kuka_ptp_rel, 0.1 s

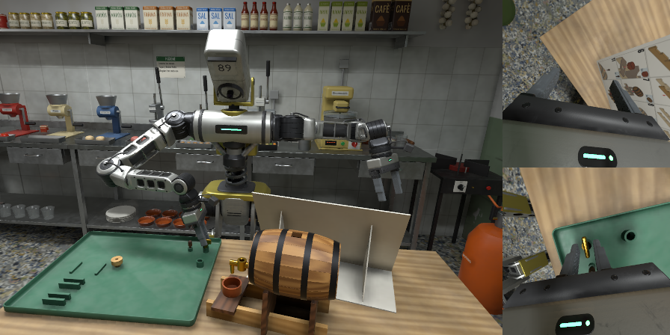R joints 52 42 -80 123 -119 74 -13, 311 -62 850, 0 31 -95, 100 1 1, 26. L joints 102 117 -91 124 74 -88 -130, 271 538 1034, 26 26 -93, 71 -71 0, 95. Torso joints 442. Base. Camera 1258 176 1403, -95 -8 -29, -9 100 2

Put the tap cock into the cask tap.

R: GRIP(0.2)
